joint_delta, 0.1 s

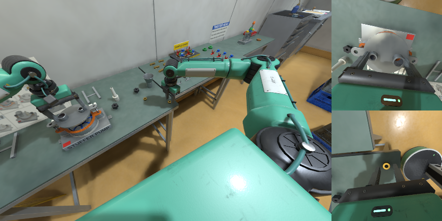R joints 86 57 -93 109 85 -84 -52, 553 -300 31, 0 0 -100, -97 -24 0, 38. L joints 91 41 -84 100 -89 96 -112, 596 189 136, 0 0 -100, -15 99 0, 101. Torso joints 577. Base. Camera 125 -37 523, 56 -31 -77, -48 -88 0

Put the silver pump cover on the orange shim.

R500501500501500500500500 L500500501500500500500490 B500500500
